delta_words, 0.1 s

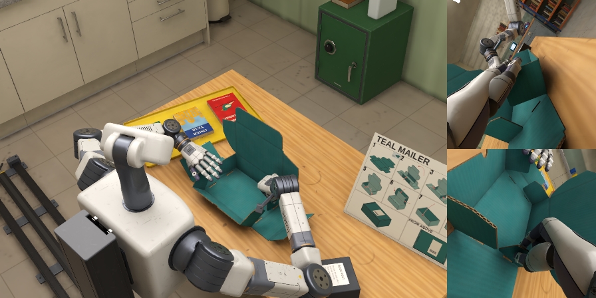R 76 1449 1297, 21 95 21, -61 -4 79, 0, tips 16 42 124, 17 54 125, 7 45 62, -10 43 56, -22 42 51. L -148 1462 1436, 55 81 -22, -39 48 79, 30, tips 55 -104 73, 27 -145 95, 4 -154 102, -17 -145 97, -40 -123 85. Base. Camera 1500, -4 68 73, 100 6 0

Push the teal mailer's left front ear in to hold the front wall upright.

R right 1 down 4 tipaway 0t505521491i504479490m500500500r500499500l500500500 L right 11 down 4 away 9 tipnear 1 tipleft 2 open 1t502501500i500499499m500500500r500500500l500500501 B500500500
